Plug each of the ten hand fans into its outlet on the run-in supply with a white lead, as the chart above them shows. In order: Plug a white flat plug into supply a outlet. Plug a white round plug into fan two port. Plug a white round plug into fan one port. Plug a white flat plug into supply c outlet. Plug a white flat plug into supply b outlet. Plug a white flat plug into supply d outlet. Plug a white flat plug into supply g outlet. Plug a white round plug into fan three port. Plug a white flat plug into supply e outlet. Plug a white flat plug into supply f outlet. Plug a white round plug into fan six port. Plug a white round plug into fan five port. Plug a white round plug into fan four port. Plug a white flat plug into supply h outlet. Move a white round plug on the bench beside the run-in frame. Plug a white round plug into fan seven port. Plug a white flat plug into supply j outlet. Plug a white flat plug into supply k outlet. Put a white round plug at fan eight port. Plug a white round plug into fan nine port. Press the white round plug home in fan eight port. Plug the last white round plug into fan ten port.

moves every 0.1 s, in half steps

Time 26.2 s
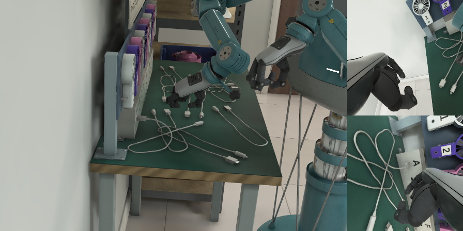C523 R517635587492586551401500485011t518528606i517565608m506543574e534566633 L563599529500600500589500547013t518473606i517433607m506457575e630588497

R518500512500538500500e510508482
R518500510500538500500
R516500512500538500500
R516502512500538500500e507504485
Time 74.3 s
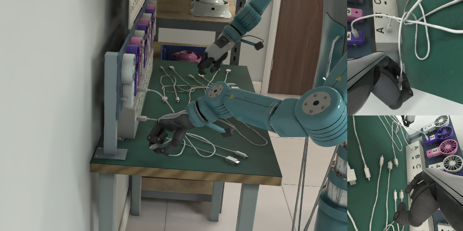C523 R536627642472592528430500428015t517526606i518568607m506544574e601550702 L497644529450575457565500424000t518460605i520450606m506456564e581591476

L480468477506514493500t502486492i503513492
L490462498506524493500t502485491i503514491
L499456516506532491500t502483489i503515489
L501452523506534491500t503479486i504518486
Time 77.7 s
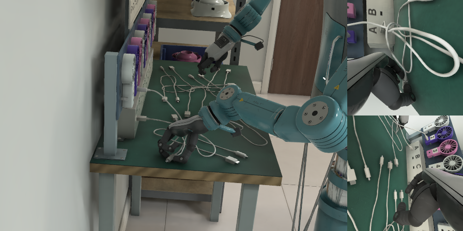C523 R536627642472592528430500428015t517526606i518568607m506544574e601550702 L508651534461578450580501440005t518468606i518438608m506457574e585599483

Lt500498500
Lt500498500i501505500
Lt500497500i501505500
Lt500500501i500502500
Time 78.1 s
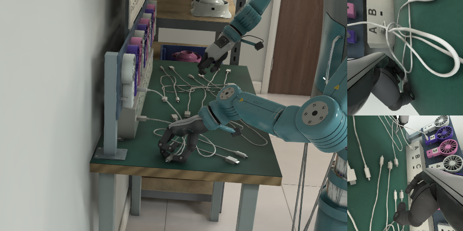C523 R536627642472592528430500428015t517526606i518568607m506544574e601550702 L508651534461578450580501439001t518466606i519442608m506457574e585599483

L502506498t501496497i501505497m500500499
Lt502487492i503512492m500500497
Lt503480487i504519487
L502502498t503479487i504519487m500500497
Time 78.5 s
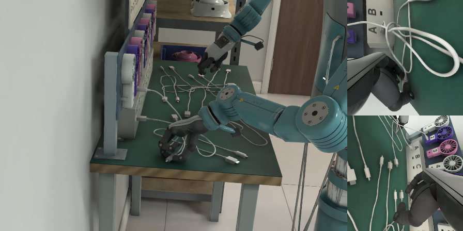C523 R536627642472592528430500428015t517526606i518568607m506544574e601550702 L508651534461578450580501440000t518465606i519443607m507457572e585599483

L501498496t503478487i505520487m500500497
L497494493t503478486i504520486m500500497
L494486490m500500497
L492482490t502482489i504517489m500500497
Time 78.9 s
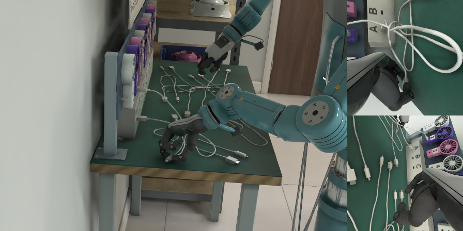C523 R536627642472592528430500428015t517526606i518568607m506544574e601550702 L507650533462578450580500439000t518465606i519443608m507457568e584598482

L492484492t501486492i502513492m500500497e490486490
L493488494t501490494i502510494m500500497
L498494498m500500497
Lm500500497
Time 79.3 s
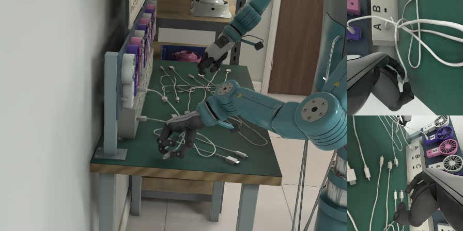C523 R536627642472592528430500428015t517526606i518568607m506544574e601550702 L506648531462578450580500439000t518465606i520443608m507456565e583596481

hold
Lm500499499
L498500498
L493496494
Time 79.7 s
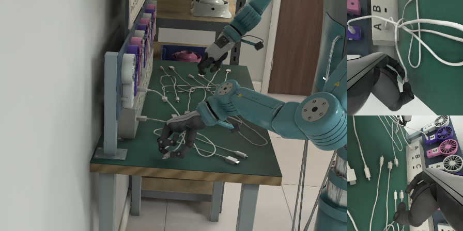C523 R536627642472592528430500428015t517526606i518568607m506544574e601550702 L506647531462578450580500439000t518465606i520443608m507456563e583596481

L487492487500502500500
L480488479500504500500
L475486474500506500500
L473484474500506500500
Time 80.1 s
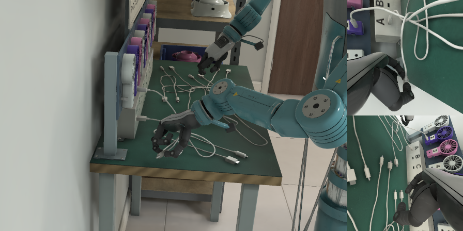C523 R536627642472592528430500428015t517526606i518568607m506544574e601550702 L501645527460577451578500437000t518465606i520443608m507456563e582594478

L475482474500508500500
L477478483500514498500
L481474492500520498500
L489470506502528498500
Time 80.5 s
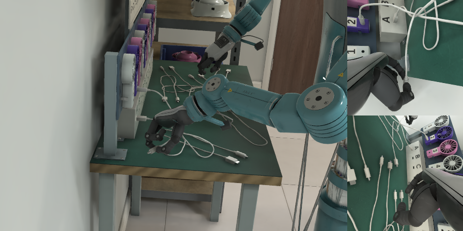C523 R536627642472592528430500428015t517526606i518568607m506544574e601550702 L497640524455578456570500428000t518465606i520443608m507456563e580589473

L495466513502534498500
L496464518502536498500t502490495
L496464520502536498500t503487493i501512492
L495464521503536497500t503485491i501514490
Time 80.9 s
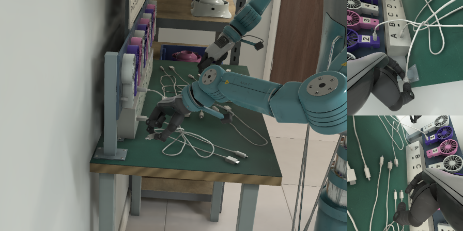C523 R536627642472592528430500428015t517526606i518568607m506544574e601550702 L496632528446579470548500412001t519465606i518443608m507456563e579581468

L497464524501536496500t503482489i503516489
L497462530501536496500t502480487i504518488
L497462540501536496500t502478485i504519486
L498462547501538496500
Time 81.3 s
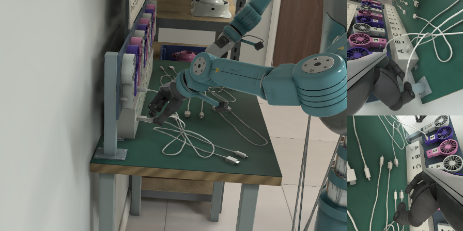C523 R536627642472592528430500428015t517526606i518568607m506544574e601550702 L495624536442580486523500403000t520465606i519444608m507456563e574572466

L498464549501536496500m500499500
L493468541501532496500t502479486i504519487
L488476534501528496500t501481488i503517489
L482488525501520496500t501485491i503514492m500500498
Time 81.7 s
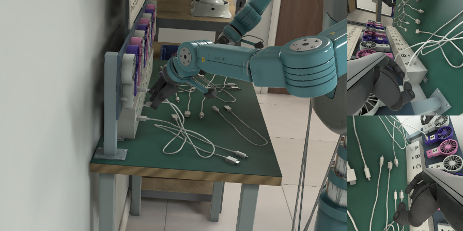C523 R536627642472592528430500428015t517526606i518568607m506544574e601550702 L493618545442582499501500400001t519465607i519443608m507455563e567565470

L480496516500512498500t500489493i502510494e481490520
L483498511502508500500t500490494m500500499
L489498506m500500501
L495500503500502500500
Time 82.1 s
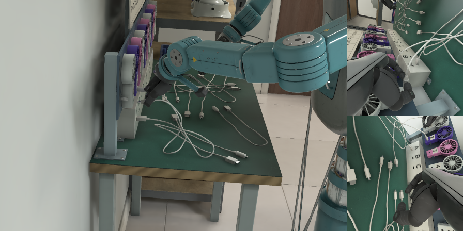C523 R536627642472592528430500428015t517526606i518568607m506544574e601551703 L490618547443582503496500400001t519465606i519443608m507455562e564564473

hold
hold
L496498499499504512500
L492496498502506521500
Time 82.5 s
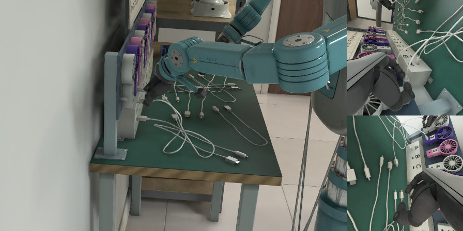C523 R536627642472592528430500428015t517526606i518568607m506544574e601551703 L489618547440580503495500400001t519465606i519443608m507455562e564564473

L494496499500504516500
L496498499501502506500
L496500501
L494502501
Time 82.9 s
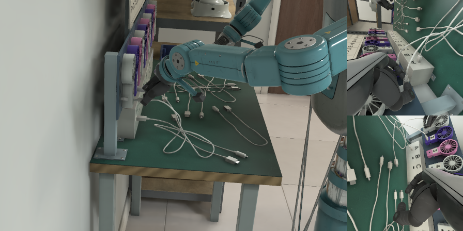C523 R536627642472592528430500428015t517526606i518568607m506544574e601551703 L488617547434575505493500400001t519465606i519443608m507455562e565565472

hold
L498500502
L496502501
L496504499
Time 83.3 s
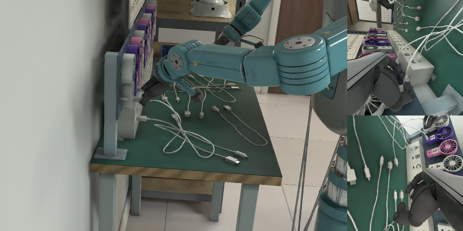C523 R536627642472592528430500428015t517526606i518568607m506544574e601551703 L487617547435576505493500400001t519465606i519443608m507455562e565565473

L494502499
L492502498t501487493i502512493
L488500499t501485491i502514491
L484500499t501483490i503516490
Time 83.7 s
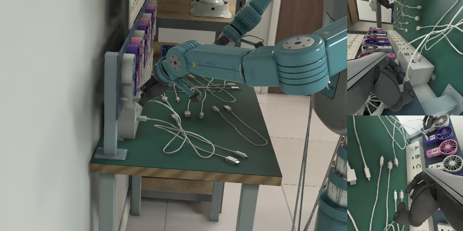C523 R537627642472592528430500428015t517526606i518568607m506544574e601551703 L486618548435576505492500400001t520465606i518443608m507455562e565566474

Lt501481488i504517488
Lt501479487i504519487
Lt501478486i504520486
hold
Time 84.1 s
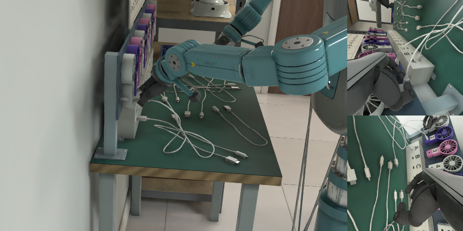C523 R537627642472592528430500428015t517526606i518568607m506544574e601551703 L486618548435576505492500400001t520465606i519443608m507455562e564566474

Lt500483490i503516490
L494500499t500494497i501506497
L498500500t500501500i499500500
Lt500502500i499499500
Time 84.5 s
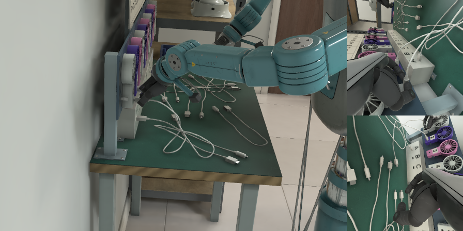C523 R536627642472592528430500428015t517526606i518568607m506544574e601551703 L486618548434575505493500400002t520466606i518443608m507455562e564566474

Lt500503500i500498500
L500500500t500503500i500497500
Lt500504501i500495500
Lt499502500i499495500m500501502
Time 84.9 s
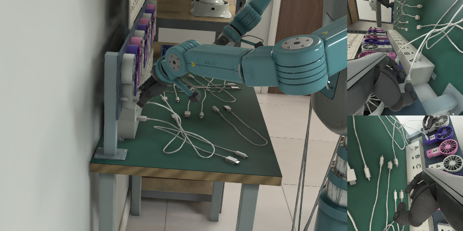C523 R536627642472592528430500428015t517526606i518568607m506544574e601551703 L486618548434575505493500400008t520470607i518439608m507455562e564566474

Lt498501500m500502507
Lm500501508
L508502500500498492500m500501507
L514504501499496485500t499500500m500500505
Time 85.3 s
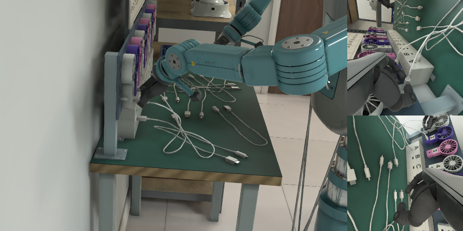C523 R536627642472592528430500428015t517526606i518568607m506544574e601551703 L487618548437578504494500400008t518470606i518436608m507457571e564565474

L518506502498496481500m500500504
L518506502498496481500
L512502501
hold
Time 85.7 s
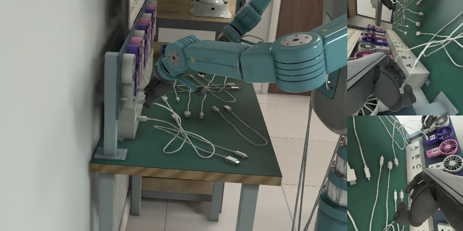C523 R536627642472592528430500428015t517526606i518568607m506544574e601551703 L490619548445584502496500400009t518470606i518436608m507457574e564564474

hold
Lt500497500i501503500
Lt500495500i501505500
Li501505500
Li500505500
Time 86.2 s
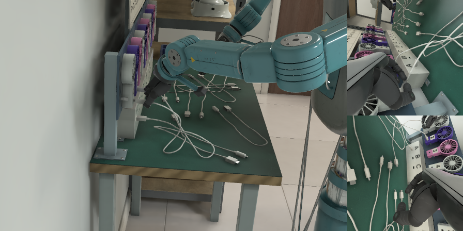C523 R536627642472592528430500428015t517526606i518568607m506544574e601551703 L490619548445584502496500400002t518466606i519441608m507457574e564564474

hold
Lt500502499i500502499
Lt500496497i501506496m500500498
Lt501489494i502512493m500500497
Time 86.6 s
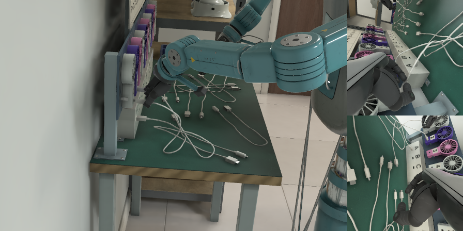C523 R536627642472592528430500428015t517526606i518568607m506544574e601551703 L490619548445584502496500400001t518466606i519444607m507457573e564564474

Lt502486493i503513492m500500497
Li501511494m500500497
Lt501488494i500509495m500500497
L498498500t500494497i500504499m500500497
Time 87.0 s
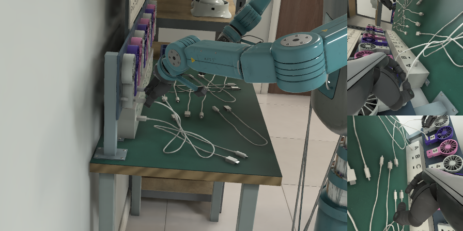C523 R536627642472592528430500428015t517526606i518568607m506544574e601551703 L490619548445584502496500400000t519463605i519448605m507456569e564564474

L498496500t499498500i499501501m500500497
L497494497m500500497
L493494496500500500500m500500497
L490496498t499498499i500501500m500499498
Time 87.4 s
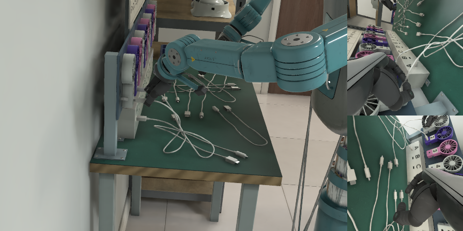C523 R537627642472592528430500428015t517526606i518568607m506544574e601551703 L490618548446584502496500400000t518464606i519447606m507456565e564564474

L486498497m500499500
L482498496m500500502
L479498495t500498499i500500501m500500503
L478498497t500499500m500501503
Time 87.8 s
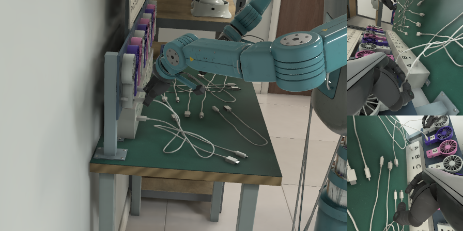C523 R537626642472592528430500428015t517526606i518568607m506544574e601551703 L489618548446584502495500400000t518464606i519447605m507456567e563564475

L479496495m500500503
hold
L484496497
L484496497m499500501
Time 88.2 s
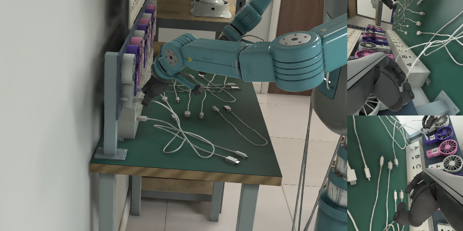C523 R537626642472592528430500428015t517526606i518568607m506544574e601551703 L489619548446584502495500400000t518465606i520448605m507456570e563564476

Lm499500501
R497502497 Li499499502m500500502
R490506488502506500500 L486496497t499501500i499496502m500500502
R479512473502512502500 L488496497t499506502i498489503m500500502
